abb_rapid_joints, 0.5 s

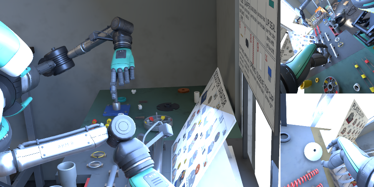R joints 131 64 -105 92 60 -81 74, 652 -423 104, 4 -4 -100, 70 -71 6, 32, tips 15 15 124, 15 79 125, 6 44 74, -10 40 66, -21 39 59. L joints 105 73 -59 103 125 -93 -52, 478 264 175, 1 0 -100, -1 100 0, 0, tips 33 -78 95, 28 -110 121, 6 -40 64, -10 -38 59, -22 -38 55. Torso joints 93. Base. Camera 679 -1111 626, -9 94 -32, 99 7 -7
T_ROB_R: MoveAbsJ [130.7,64.1,-105.5,91.6,60.3,-80.6,73.9], vmax, fine, tool0;
T_ROB_R: g_MoveTo 32.0;
T_ROB_R: Set_thumb [15.1,14.5,124.3];
T_ROB_R: Set_index [15.3,79.2,125.1];
T_ROB_R: Set_middle [6.3,43.7,73.8];
T_ROB_R: Set_ring [-9.8,40.2,66.0];
T_ROB_R: Set_little [-21.5,39.3,59.5];
T_ROB_L: MoveAbsJ [104.5,72.7,-59.4,102.5,125.1,-93.2,-51.6], vmax, fine, tool0;
T_ROB_L: g_MoveTo 0.0;
T_ROB_L: Set_thumb [32.7,-77.9,94.8];
T_ROB_L: Set_index [28.5,-110.0,121.3];
T_ROB_L: Set_middle [5.6,-40.2,64.1];
T_ROB_L: Set_ring [-9.9,-37.9,58.8];
T_ROB_L: Set_little [-21.9,-37.7,54.7];
Set_torso [93.0];
Set_base [0.0,0.0,0.0];

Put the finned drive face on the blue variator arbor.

T_ROB_R: MoveAbsJ [127.2,60.6,-109.2,90.0,58.5,-75.8,79.5], vmax, fine, tool0;
T_ROB_R: g_MoveTo 32.2;
T_ROB_R: Set_thumb [15.2,14.2,124.3];
T_ROB_R: Set_index [15.5,79.5,125.8];
T_ROB_R: Set_middle [5.6,43.8,74.6];
T_ROB_R: Set_ring [-9.9,40.3,65.3];
T_ROB_R: Set_little [-21.3,39.4,59.5];
T_ROB_L: MoveAbsJ [104.7,72.7,-59.2,102.6,125.2,-93.3,-51.4], vmax, fine, tool0;
T_ROB_L: Set_thumb [32.7,-77.8,94.7];
T_ROB_L: Set_index [28.4,-109.9,121.4];
T_ROB_L: Set_middle [5.6,-40.2,64.4];
T_ROB_L: Set_ring [-10.0,-37.9,58.7];
T_ROB_L: Set_little [-21.6,-37.8,54.6];
Set_torso [92.0];
Set_base [0.0,0.2,0.0];
